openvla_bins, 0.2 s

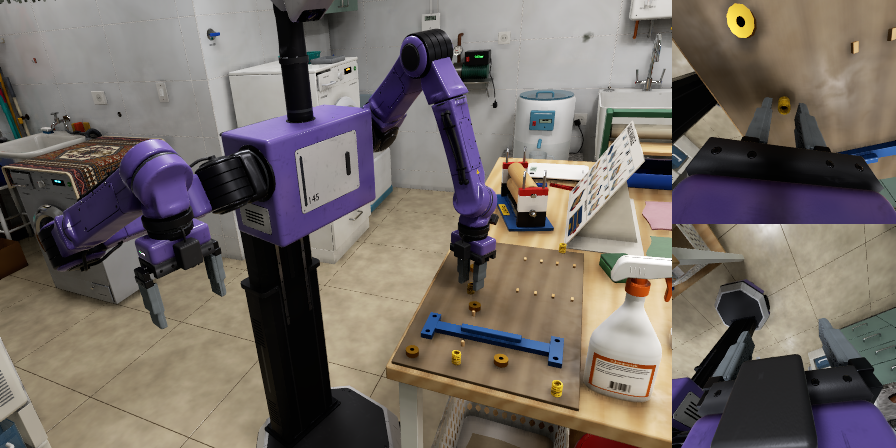R -227 121 725, 8 91 42, -68 36 -64, 94. L 324 136 1124, 8 90 42, 56 30 -77, 34. Base. Camera 661, -9 -91 -42

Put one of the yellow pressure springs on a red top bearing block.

128 128 128 128 128 128 255 128 132 130 128 128 128 92 128 128 128
